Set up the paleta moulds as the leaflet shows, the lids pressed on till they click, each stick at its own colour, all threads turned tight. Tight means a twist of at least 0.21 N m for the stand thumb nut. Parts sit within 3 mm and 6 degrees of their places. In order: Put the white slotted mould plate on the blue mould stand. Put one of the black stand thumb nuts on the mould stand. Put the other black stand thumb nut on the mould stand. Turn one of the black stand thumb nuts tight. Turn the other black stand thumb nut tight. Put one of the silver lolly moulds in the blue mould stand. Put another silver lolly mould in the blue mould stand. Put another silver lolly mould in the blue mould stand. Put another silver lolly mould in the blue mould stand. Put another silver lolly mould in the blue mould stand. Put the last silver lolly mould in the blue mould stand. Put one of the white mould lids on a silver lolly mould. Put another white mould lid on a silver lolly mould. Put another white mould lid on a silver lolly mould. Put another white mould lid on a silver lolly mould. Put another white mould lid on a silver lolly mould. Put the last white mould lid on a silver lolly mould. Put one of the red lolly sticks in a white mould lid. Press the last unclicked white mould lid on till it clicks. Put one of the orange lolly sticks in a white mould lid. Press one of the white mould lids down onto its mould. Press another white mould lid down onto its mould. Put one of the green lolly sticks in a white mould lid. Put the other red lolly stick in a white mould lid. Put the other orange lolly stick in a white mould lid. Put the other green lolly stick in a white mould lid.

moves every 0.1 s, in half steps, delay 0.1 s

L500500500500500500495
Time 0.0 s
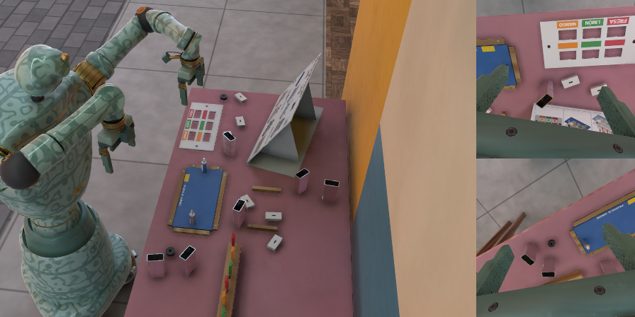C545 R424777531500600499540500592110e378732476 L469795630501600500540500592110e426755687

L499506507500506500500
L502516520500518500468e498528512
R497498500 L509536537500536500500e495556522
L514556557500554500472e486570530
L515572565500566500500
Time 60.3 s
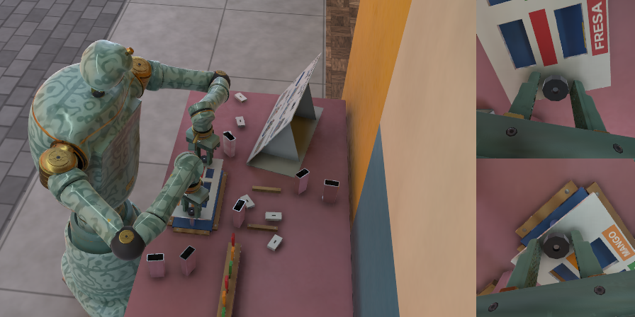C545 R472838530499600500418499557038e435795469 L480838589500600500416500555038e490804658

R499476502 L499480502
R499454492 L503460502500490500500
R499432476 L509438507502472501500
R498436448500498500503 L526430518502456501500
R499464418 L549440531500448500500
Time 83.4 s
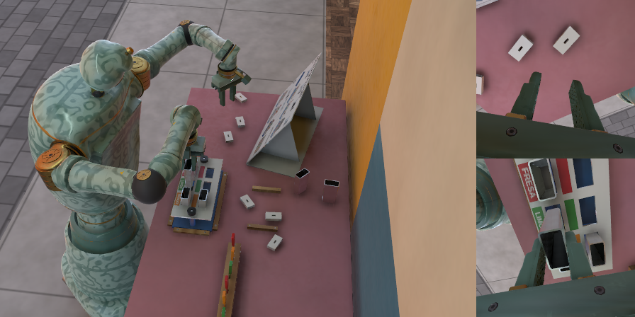C545 R469819561500600500599500488025e450763491 L500815645500600501423500436036e460778702

R498548499
R499556502
R499552502
R500540500
R498522499
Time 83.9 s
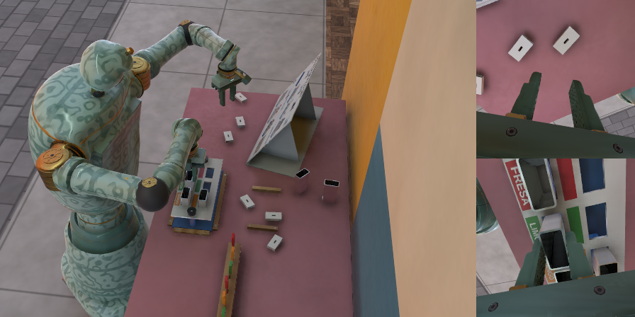C545 R469833561500600500599500488025e451771491 L500815645500600501423500436036e460778702

hold
hold
hold
R498504499500500500511
hold
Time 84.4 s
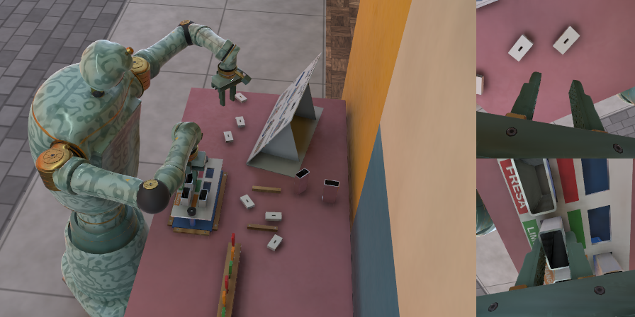C545 R469835561500600500599500488027e451773491 L500815645500600501423500436036e460778702

R500500500
hold
R500490500
R498474499
R499450494500510500500
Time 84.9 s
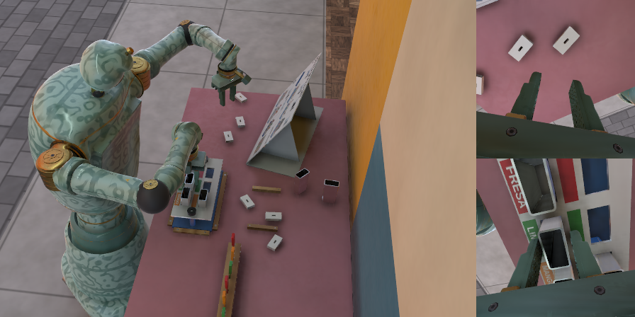C545 R469834561500600500599500488036e451772491 L500815645500600501423500436036e460778702

R501424486500524500500
R504422460500536500503
R510442426500546500500
R514468402499548502500
R516486393499548502500
